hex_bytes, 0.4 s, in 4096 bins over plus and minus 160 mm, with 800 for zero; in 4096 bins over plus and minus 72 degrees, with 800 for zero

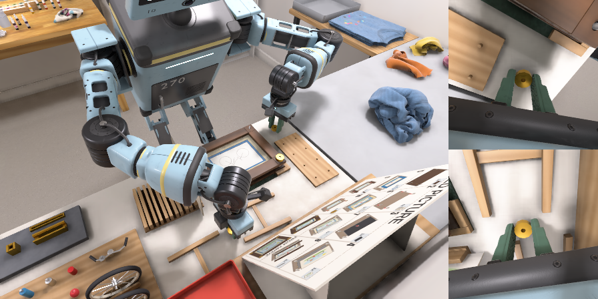R 13 684 311, 0 100 1, 55 1 -83, 26. L 180 683 709, 0 100 1, -70 0 71, 25. Base. Camera 706, -1 75 66, 100 1 0

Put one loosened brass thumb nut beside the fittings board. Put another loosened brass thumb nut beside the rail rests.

80080689D8027FD81FD6B8018028997FE7FE830D6D800800800
